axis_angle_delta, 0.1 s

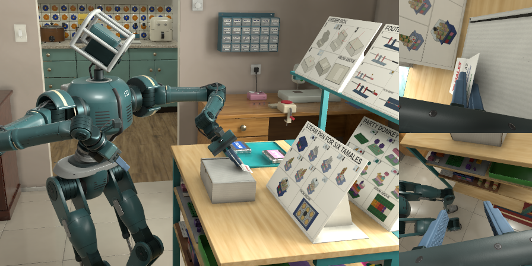R 405 -208 189, -5 67 -74, 99 -5 -11, 62. L 556 242 105, 67 19 -72, -49 -61 -62, 1. Base. Camera 1499 -1056 739, -63 71 -31, 75 67 2

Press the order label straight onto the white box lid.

right position: 0.0 0.0 0.0
left position: -0.1 -0.1 1.1; gripper: 0.5
base: 0.0 0.0 0.0
